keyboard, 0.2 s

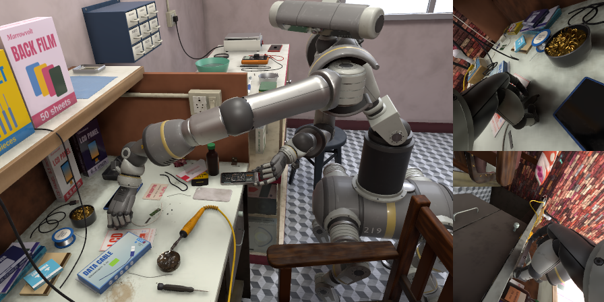R 59 629 897, -95 31 2, -3 0 -100, 40, tips 12 4 104, 13 74 105, 5 38 54, -8 36 49, -18 35 44. L -327 638 710, 1 100 1, 39 -2 92, 10, tips 14 -23 91, 15 -55 91, 5 -36 63, -8 -34 56, -18 -33 50. Camera 1386, -3 50 86, 100 6 0

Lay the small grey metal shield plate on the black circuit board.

R> x15 L> x2 thumb 0 -3 0 index 0 3 1
